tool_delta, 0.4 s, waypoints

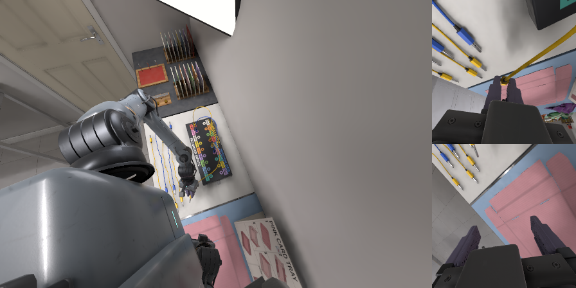R -85 767 -159, -27 96 5, 95 28 -17, 94. L -146 894 47, 0 87 -50, 93 -18 -31, 15. Head 64 68. Camera 994, 0 93 37, 100 0 0

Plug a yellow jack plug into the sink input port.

R500500500 L524497464500548528485
